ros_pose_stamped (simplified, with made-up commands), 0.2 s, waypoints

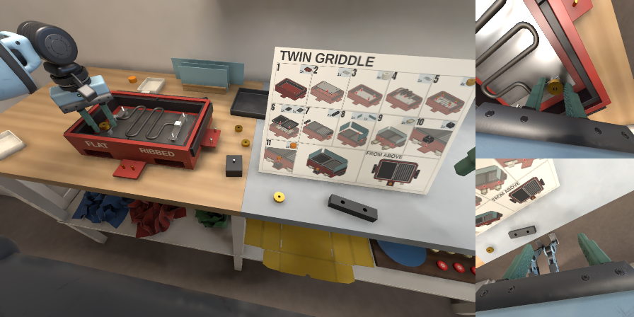R 426 -345 195, 0 0 -100, -25 -97 0, 80. L 548 459 75, -1 0 -100, -70 72 0, 33. Base. Head 10 50. Camera 199 13 430, 63 11 -77, 17 -98 0
right_pose: {position: {x: 0.4263, y: -0.3455, z: 0.1947}, orientation: {x: -0.992, y: 0.125, z: -0.002, w: 0.001}}
right_gripper: {position: 0.0802}
left_pose: {position: {x: 0.5479, y: 0.4587, z: 0.0750}, orientation: {x: 0.377, y: -0.926, z: 0.000, w: 0.004}}
left_gripper: {position: 0.0334}
base: {forward: 0.0000, left: 0.0000, turn_left: 0.000}
head: {pan: 0.175, tilt: 0.875}

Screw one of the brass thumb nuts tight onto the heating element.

right_pose: {position: {x: 0.4262, y: -0.3455, z: 0.1951}, orientation: {x: -0.992, y: 0.125, z: -0.003, w: 0.001}}
left_pose: {position: {x: 0.5480, y: 0.4585, z: 0.0757}, orientation: {x: 0.586, y: -0.810, z: -0.003, w: 0.003}}
base: {forward: 0.0001, left: 0.0002, turn_left: 0.000}
